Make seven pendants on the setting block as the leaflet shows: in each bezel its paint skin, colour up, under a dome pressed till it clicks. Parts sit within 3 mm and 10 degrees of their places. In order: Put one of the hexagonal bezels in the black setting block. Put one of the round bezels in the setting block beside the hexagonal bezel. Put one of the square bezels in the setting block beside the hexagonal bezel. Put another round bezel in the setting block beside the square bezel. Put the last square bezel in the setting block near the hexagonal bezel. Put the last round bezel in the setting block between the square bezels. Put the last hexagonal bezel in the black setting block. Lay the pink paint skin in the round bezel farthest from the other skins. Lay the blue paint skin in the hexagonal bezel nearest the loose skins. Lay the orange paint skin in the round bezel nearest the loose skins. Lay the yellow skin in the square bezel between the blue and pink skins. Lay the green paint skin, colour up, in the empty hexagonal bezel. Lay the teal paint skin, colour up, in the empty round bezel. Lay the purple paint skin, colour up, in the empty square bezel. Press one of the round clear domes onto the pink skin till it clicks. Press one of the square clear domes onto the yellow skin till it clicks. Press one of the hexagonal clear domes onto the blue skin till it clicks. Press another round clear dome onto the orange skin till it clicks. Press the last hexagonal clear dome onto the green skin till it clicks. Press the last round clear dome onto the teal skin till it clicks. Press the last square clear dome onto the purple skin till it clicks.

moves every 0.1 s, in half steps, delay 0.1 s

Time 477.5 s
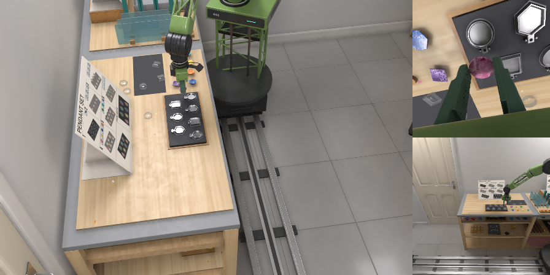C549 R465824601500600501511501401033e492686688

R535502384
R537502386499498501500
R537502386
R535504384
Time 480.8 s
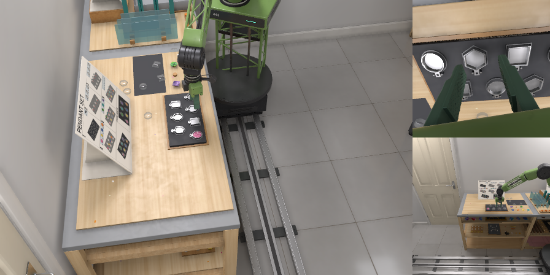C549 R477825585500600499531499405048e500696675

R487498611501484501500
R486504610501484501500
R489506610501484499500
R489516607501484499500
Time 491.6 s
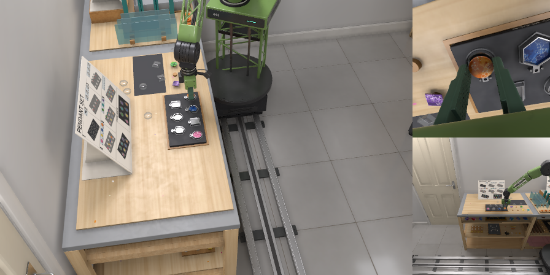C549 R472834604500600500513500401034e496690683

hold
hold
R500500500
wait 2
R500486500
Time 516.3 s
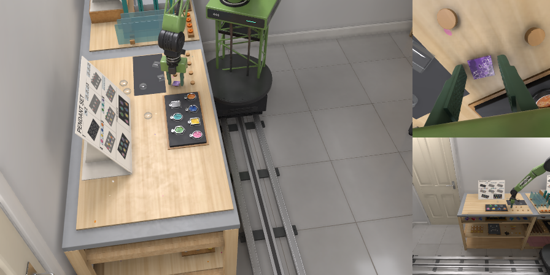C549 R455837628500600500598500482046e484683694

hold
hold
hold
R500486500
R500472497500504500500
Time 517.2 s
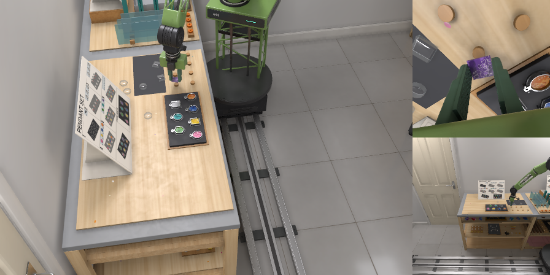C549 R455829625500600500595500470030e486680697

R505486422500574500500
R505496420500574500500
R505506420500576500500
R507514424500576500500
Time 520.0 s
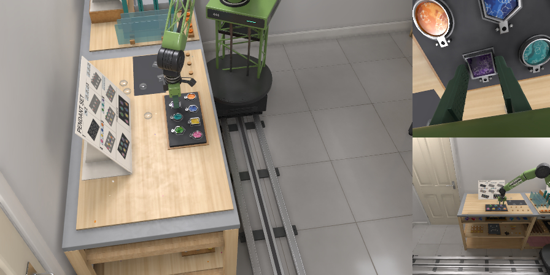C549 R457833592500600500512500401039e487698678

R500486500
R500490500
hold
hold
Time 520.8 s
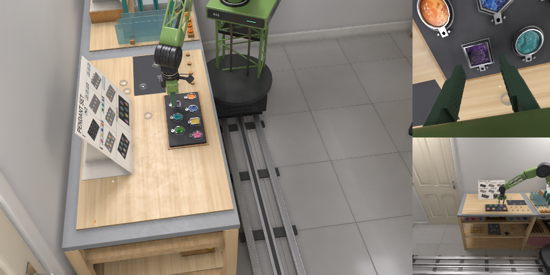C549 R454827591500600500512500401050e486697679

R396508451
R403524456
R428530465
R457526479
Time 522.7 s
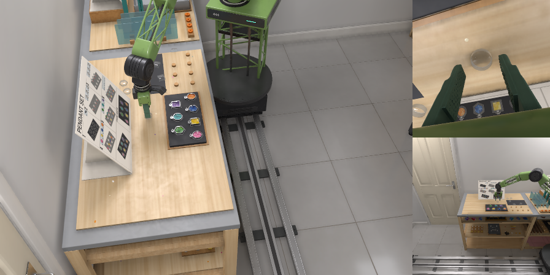C549 R427833579500600500512500401050e470715672

R500524503
R499512501
hold
hold
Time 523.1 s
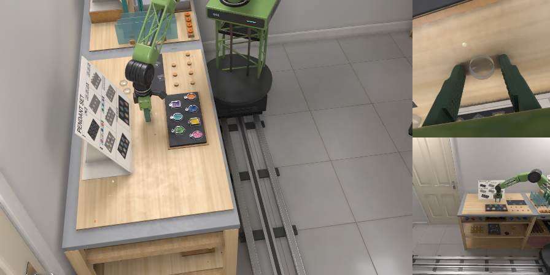C549 R427838579500600500512500401050e469718670

R501498499500500500481
R501500499
hold
hold
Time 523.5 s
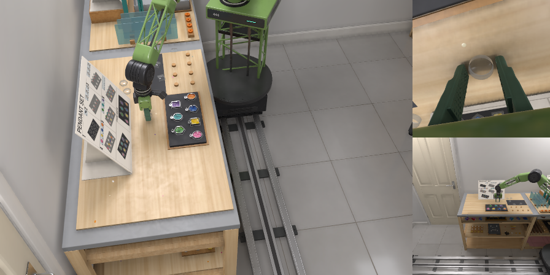C549 R427838579500600500512500401034e469718670

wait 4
R499500501
hold
hold
hold
R500488500
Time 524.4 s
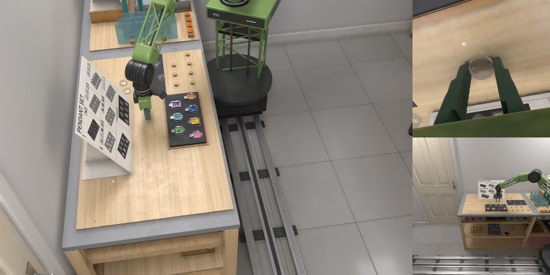C549 R427838579500600500512500401033e469718670

R503472497500500500492
R515450492
R533440483
R565450465501500501504
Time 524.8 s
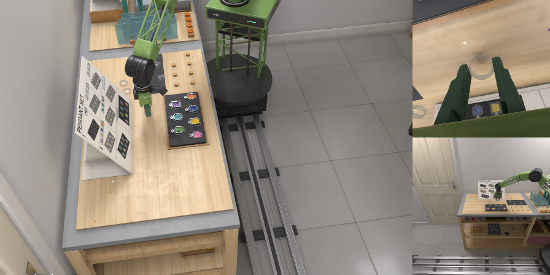C549 R429830578500600500512500401032e470715671

R590472448
R603490441500500500500
R605496440
R608500440
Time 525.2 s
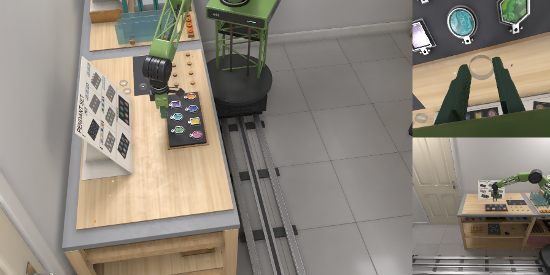C549 R449824566500600500512500401032e482715667

R606504442
R602508443
R595514447
R571514460
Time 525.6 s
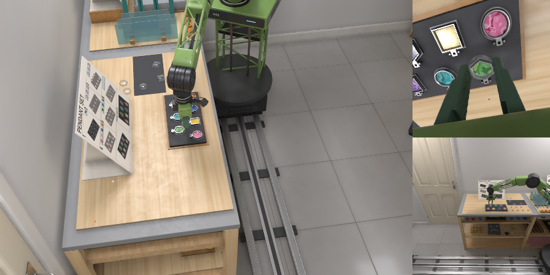C549 R471826552500600500512500401032e495721659

R545508475
R519504488
R507502496
hold
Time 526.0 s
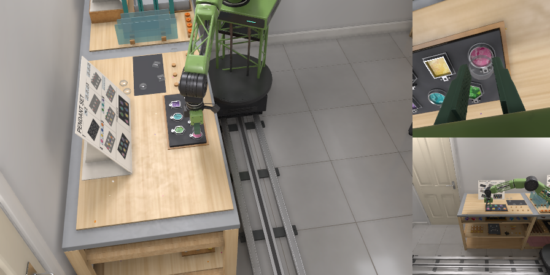C549 R480827547500600500512500401032e501726654

hold
R500512500500486500500
R503524500500472500500
R503528500500474500500
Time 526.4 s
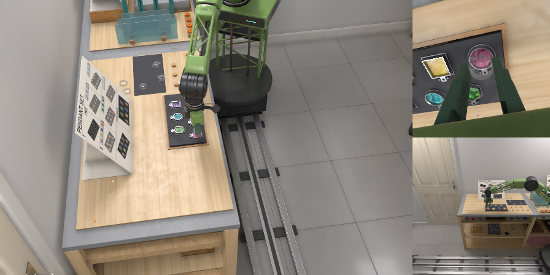C549 R480829547500600500520500402032e501727654

R500520500500482500500
R499514501500490500500
R500512500500496500500
hold
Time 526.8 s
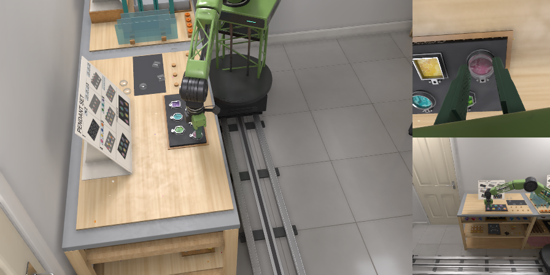C549 R480833547500600500531500405032e501729653

hold
R500510500
R500518500
R500522500
R500528500
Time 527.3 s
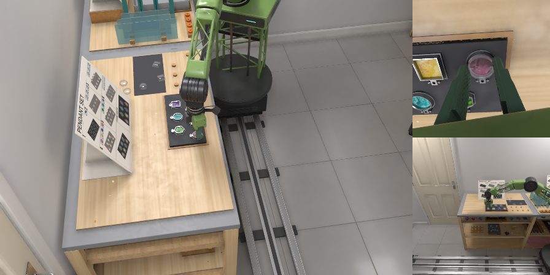C549 R480834547500600499532500405032e501729653

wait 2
R500532500503500500490
R500536500
R500536500
R500534500500500500500
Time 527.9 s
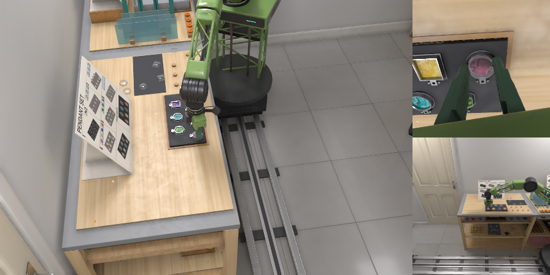C549 R480834547500600500532500405032e501730653

hold
hold
hold
hold
R500518500
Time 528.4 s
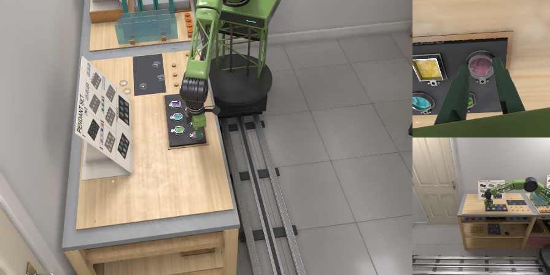C549 R480834547500600499532499405032e501729653

R500502500503500500510
R500500500500500500507
R500500500
hold
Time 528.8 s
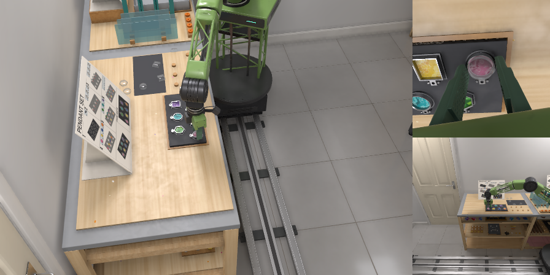C549 R480834547500600500532500405039e501729653

R500500500
hold
hold
hold
R500488500
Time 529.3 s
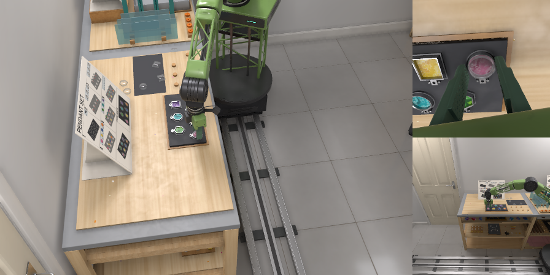C549 R480834547500600500532500405039e501729653

R498472504500500500508
R489460524
R476460548
R461468576
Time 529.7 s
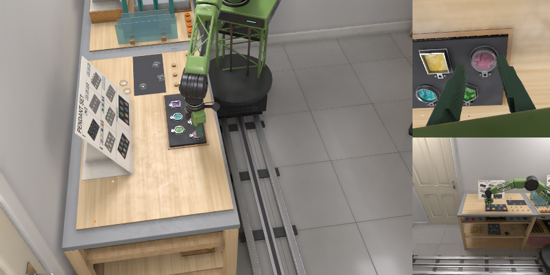C549 R479829549500600500532500405047e501724656

R450486597501498499500
R445496606
R447498605501498501500
R447498605501498501500
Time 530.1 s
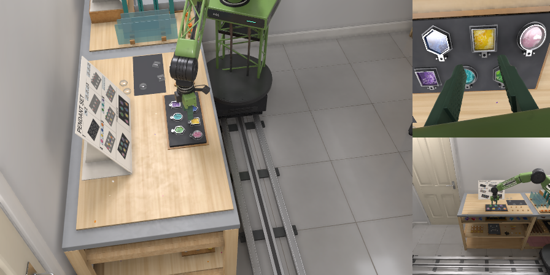C549 R470825570500600500533499405047e495707668

R445500606
R445500606501498499500
R448500606
R448500606
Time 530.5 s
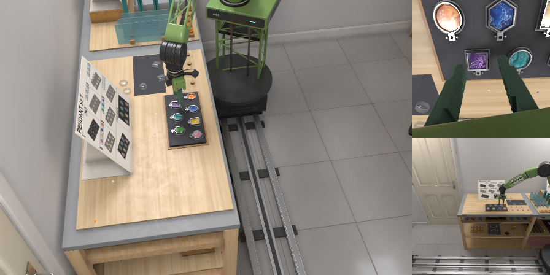C549 R458824594500600500534499406047e489693682

R445500606501498501500
R445502606
R447506605
R450518599501498499500
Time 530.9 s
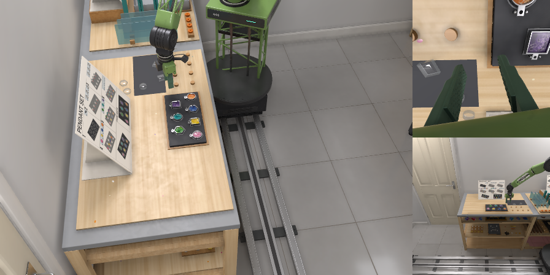C549 R447825618500600500535500406047e482683695

R454528593
R464526568501498501500
R478518541
R491510519
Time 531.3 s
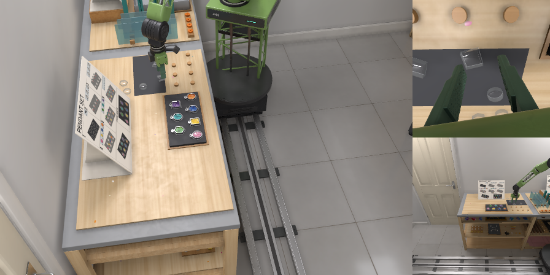C549 R438830638500600500536500407047e475679704

hold
hold
hold
R500520500
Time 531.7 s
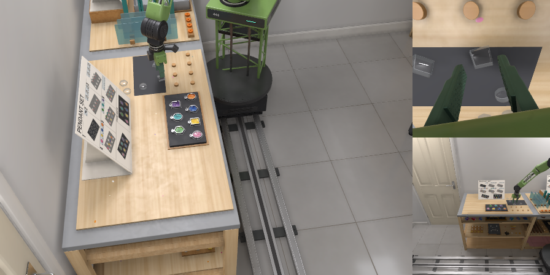C549 R437831640500600500537500407047e474679704

R501536499
R500536497
R500524500
R500514500
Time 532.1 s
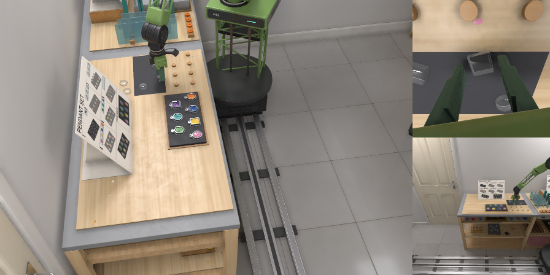C549 R437836640500600500537500407047e473682701

hold
hold
R500498500500500500481
R500500500
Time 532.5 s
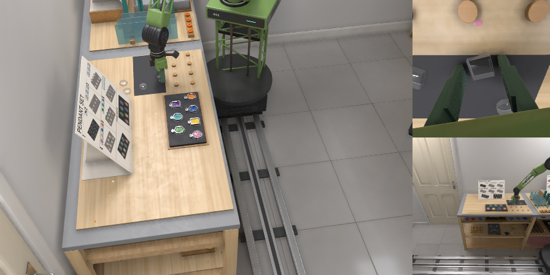C549 R437838640500600500537500407047e472683700

hold
hold
hold
hold
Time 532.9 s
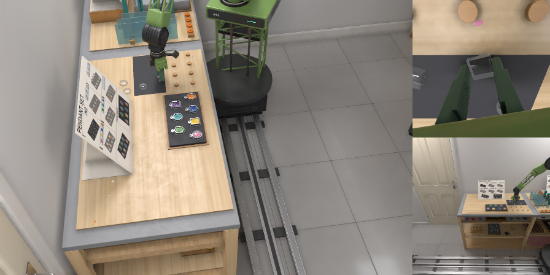C549 R437838640500600500537500407030e472683700

R500486500
R501470499500500500492
R508452488
R517444471500502500500
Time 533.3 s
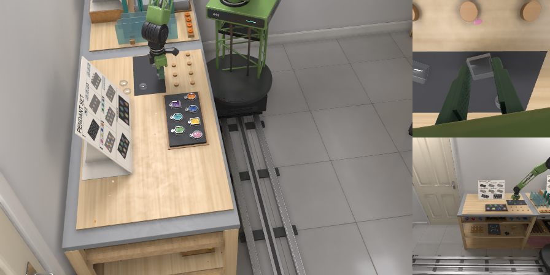C549 R437834640500600500537500407030e473681702

R534452442500506500500
R548468416500508500500
R557488402500510500500
R559496401499510499500
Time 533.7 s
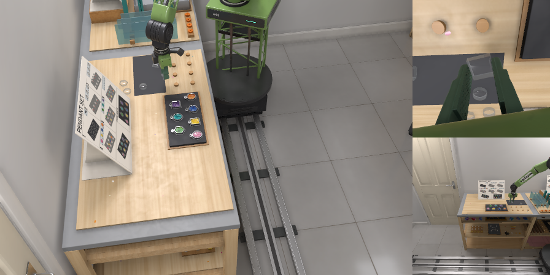C549 R445825625500600501532501405030e480679700

R559500401499510499500
R557502399500510500500
R560500400500510500500
R560502400497510500500
